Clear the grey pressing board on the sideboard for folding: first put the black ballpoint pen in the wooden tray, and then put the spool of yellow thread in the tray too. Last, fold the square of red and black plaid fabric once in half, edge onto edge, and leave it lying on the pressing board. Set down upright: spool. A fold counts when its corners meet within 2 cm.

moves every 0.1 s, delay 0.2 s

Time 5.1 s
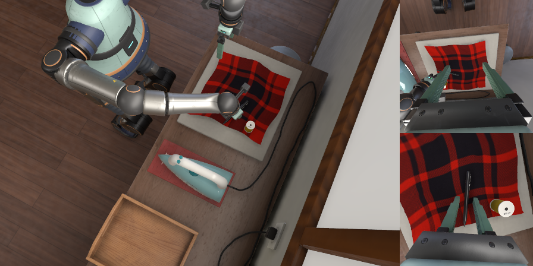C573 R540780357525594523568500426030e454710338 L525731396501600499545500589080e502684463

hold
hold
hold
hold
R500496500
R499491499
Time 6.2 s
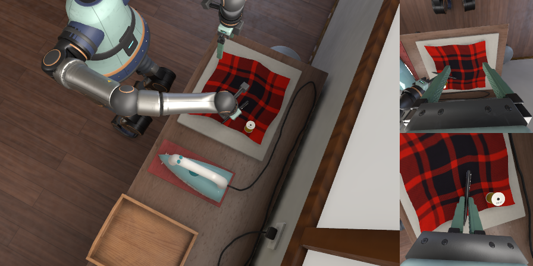C573 R535766351527594521563499422009e449702334 L525731396500600499545500589080e502684463

R478462469499508500500
R477465467499509500500
R476466466499509500500
R474469464500509500500e472493481
R473473463500508501500e473497482
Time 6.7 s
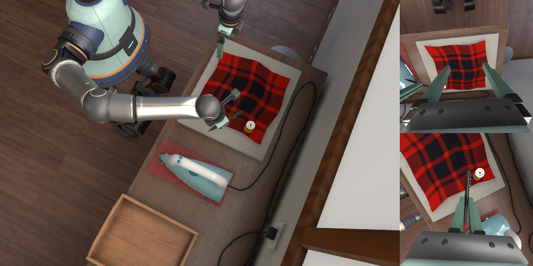C573 R524747334530594515550497414009e434690326 L525731396500600499545500589080e502684463

R472475460499509501500
R471477460499509500500
R470483459499508500500e472503484
R469487457499509500500
R469492456499509500500
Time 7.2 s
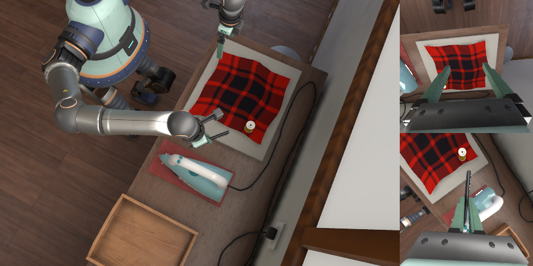C573 R506734310533594508534497406009e418689316 L525731396501600499545500589080e502684463

R468495456499509500500
R468499456499509500500e477511487
R469504456499509501500
R469509457499508501500
R469512457498508500500
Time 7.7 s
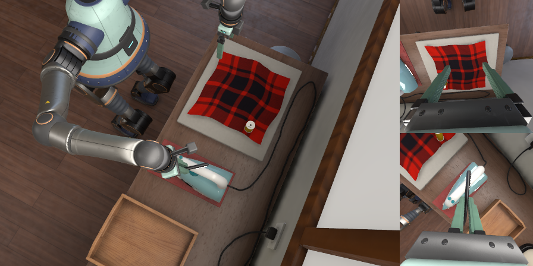C573 R491733288533594502519495402009e405693310 L525731396500600499545500589080e502684463

R469515458498509500500
R470518459499509500500e483518491
R471522460499509500500
R471525461499508500500
R472527462499508500500
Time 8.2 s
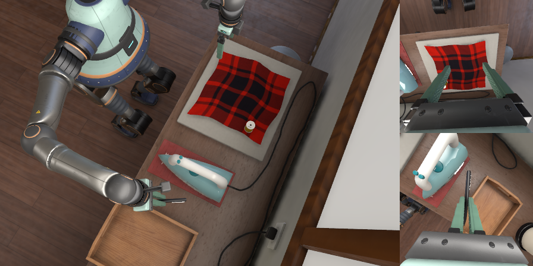C573 R472743263533594494501493400009e394702305 L525731396501600499545500589080e502684463

R473529463499509500500
R474532464498509500500
R475533466498509500500
R476534467499508500500
R477535470499508500500
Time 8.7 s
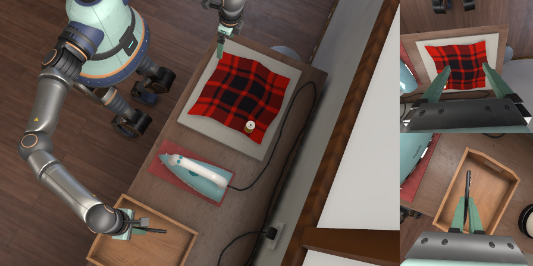C573 R459758245532594487486491401009e389710302 L525731396501600499545500589080e502684463

R482536476499507500500
R487535482499505500500
R493530490
R497524496
R499516499
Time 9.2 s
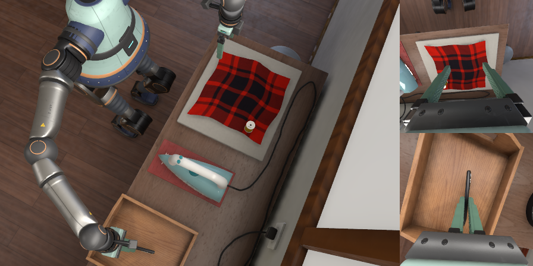C573 R450778233530594483475490404009e390718301 L525731396501600499545500589080e502684463

R500510500
R500505500
R500503501500501500500
hold
hold
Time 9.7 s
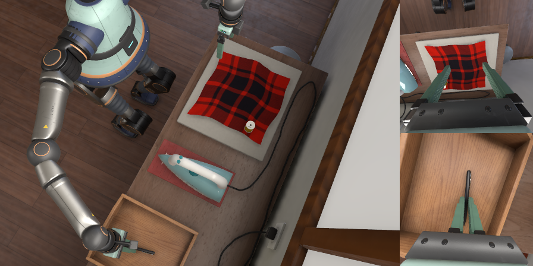C573 R450782232531594482475490404009e390720301 L525731397501600499545500589080e502684463

R500502500
R500501500501500500513
hold
R501500501
R500498501
R500495501
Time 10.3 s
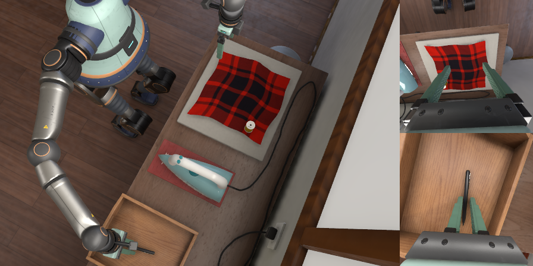C573 R450782232531594483475491404022e391720301 L525731396501600499545500589080e502684463

R500487501
R502479502499499500500
R505473505498495501500
R509469508497492502500
R514468514496488503500
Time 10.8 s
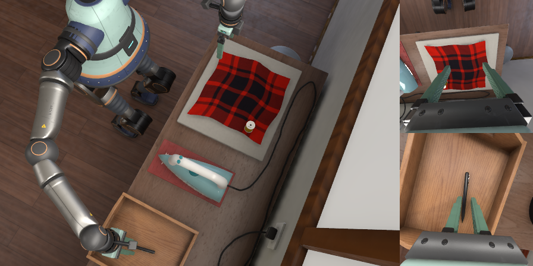C573 R451775233531593482476490403022e389717301 L525731396501600499545500589080e502684463

R518469519495485504500
R520471521495484504500
R521471522495483504500
R522473523495483505500
R522474523495483505500
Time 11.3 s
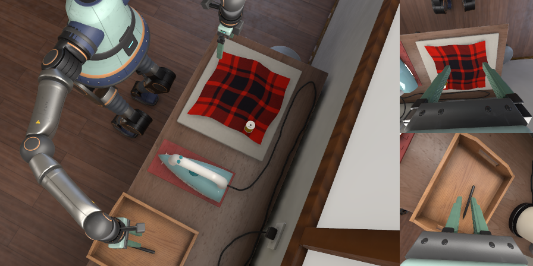C573 R460756244529594482506479402022e390710302 L525731396501600499545500589080e502684463

R524475524494483504500
R523477525494483504500e511485504
R524478526495483504500e513484506
R525479527495483504500
R525482527495483505500
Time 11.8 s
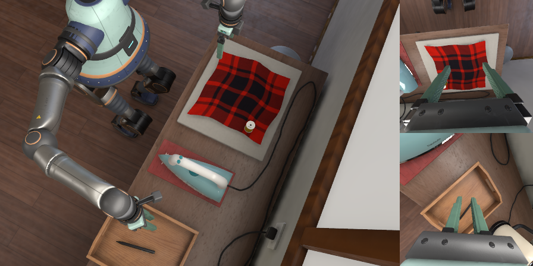C573 R473743257528594480539470413022e397703305 L525731396501600499545500589080e502684463

R526483527494483505536
R527485528494483504500
R527486528495483504500
R528489529495482504500
R528491529495483504500
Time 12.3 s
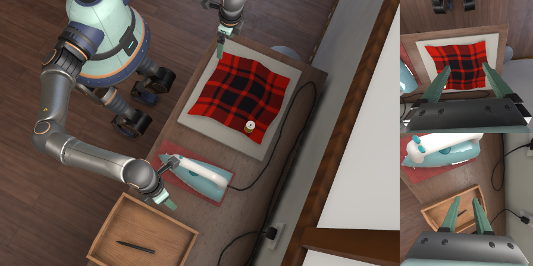C573 R487734273526594478567466434044e407697309 L525731396501600499545500589080e502684463

R528494529494483504500
R529496530494483504500
R528498530494483504500e523492513
R528500530495483504500e523493514
R528502530495483504500
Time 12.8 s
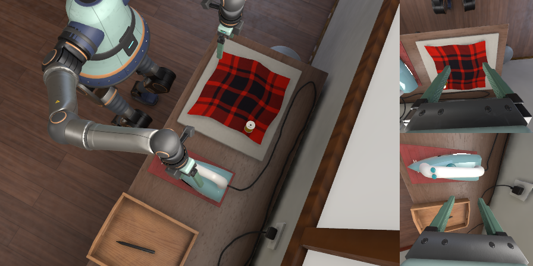C573 R502731288526594477586467460058e419693315 L525731396501600499545500589080e502684463

R529506530494483504500
R528508529494483504500
R528510529494483504500
R527512529494483504500
R527514529494483505500
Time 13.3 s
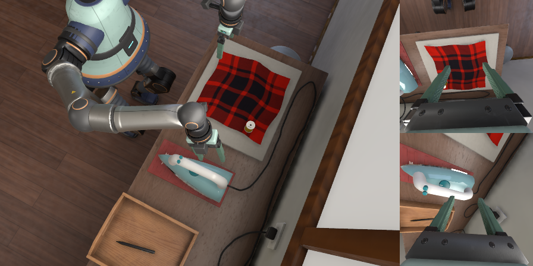C573 R517734304526593475596472494058e433692323 L525731396501600499545500589080e502684463

R526516527495483504500
R526518526495483504500
R525520526494483504500
R525522526494483504500
R524523525494483504500
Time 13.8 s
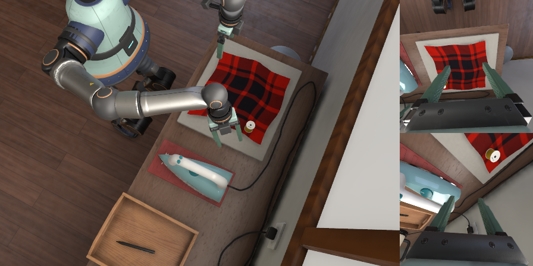C573 R532743320527593473594481528058e446697333 L525731396501600499545500589080e502684463

R523525525494483504500
R522525523494483504500
R521525522495484504500
R519524519495485504500
R515520515496488503500
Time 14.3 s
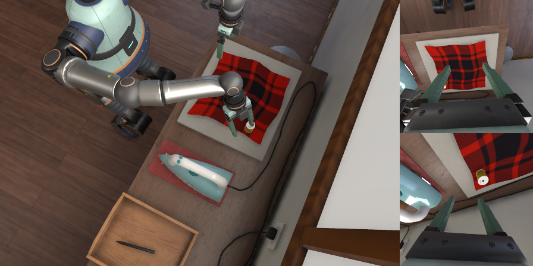C573 R544756333528592472581493559058e457707346 L525731396501600499545500589080e502684463

R509513510497492502500
R505506505
R502502501499499500500
hold
R500500500
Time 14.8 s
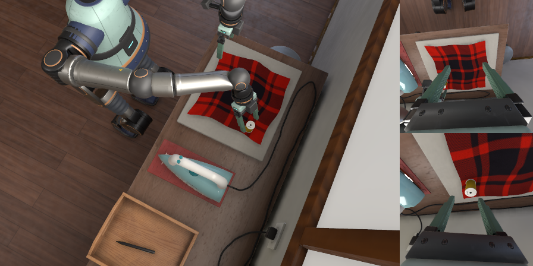C573 R550764339529591471571500571058e461712354 L525731396501600499545500589080e502684463

hold
hold
R501502501
R502506501
R504513502
R504519502
